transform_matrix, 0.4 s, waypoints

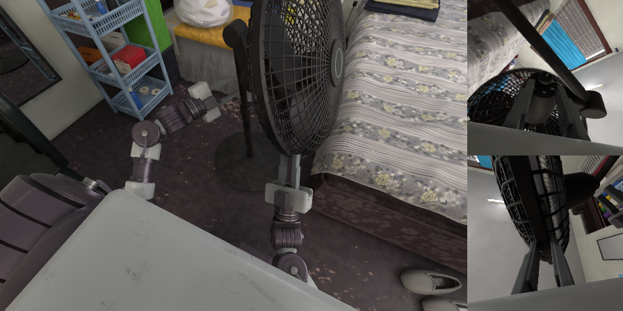R 420 20 714, 66 30 69, 8 88 -46, 20. L 592 252 720, 87 -49 12, 15 47 87, 38. Camera 117 31 1108, 50 24 -83, 43 -90 0
right matrix: 0.746 0.077 0.662 0.420 -0.361 0.882 0.303 0.020 -0.560 -0.465 0.686 0.714; gripper: 0.020
left matrix: 0.477 0.148 0.866 0.592 0.735 0.474 -0.486 0.252 -0.482 0.868 0.117 0.720; gripper: 0.038

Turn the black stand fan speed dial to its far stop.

right matrix: 0.747 0.079 0.660 0.419 -0.367 0.877 0.311 0.022 -0.554 -0.474 0.684 0.715; gripper: 0.000
left matrix: 0.466 0.171 0.868 0.628 0.743 0.457 -0.489 0.231 -0.480 0.873 0.086 0.725
